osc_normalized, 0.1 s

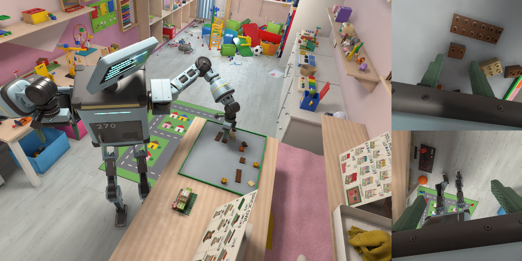R 399 -164 426, 0 0 -100, 0 -100 0, 110. L 66 658 69, -1 -1 -100, -83 56 0, 44. Base. Camera 1150 167 1081, -73 19 -65, 19 98 8

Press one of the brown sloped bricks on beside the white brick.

[0.000, 0.000, 0.000, 0.000, 0.000, 0.000, -1.00, 0.002, -0.002, -0.051, 0.000, 0.000, -0.007, 0.21, 0.000, 0.000, 0.000]
